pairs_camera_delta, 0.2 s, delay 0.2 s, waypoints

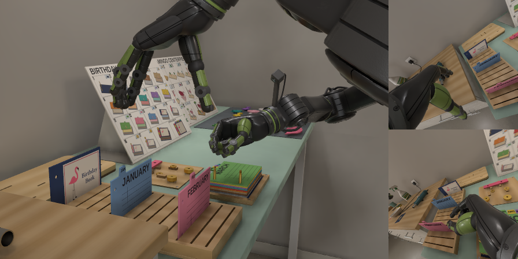R 57 40 842, -39 53 -75, -90 -6 42, 1, tips 15 36 124, 16 59 126, 6 44 74, -10 40 66, -21 39 60. L -39 -40 564, -2 97 23, 96 8 -27, 96, tips 15 12 123, 21 -106 124, 4 -106 125, -13 -107 122, -28 -104 102. Base. Camera 331, 2 -97 -23

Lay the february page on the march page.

R: position x=-18 y=+32 z=-33 rotation rx=+0.4 ry=-0.8 rz=+3.0 grip=-1 thumb thumb_x=+0 thumb_y=+0 thumb_z=+0 index index_x=+0 index_y=-1 index_z=+0 middle middle_x=+0 middle_y=+0 middle_z=+0 ring ring_x=+0 ring_y=+0 ring_z=+0 little little_x=+0 little_y=+0 little_z=+0 | L: position x=+0 y=+1 z=-1 rotation rx=+0.0 ry=+0.0 rz=+0.0 | base forward=+0 left=+0 turn_left=+0.0
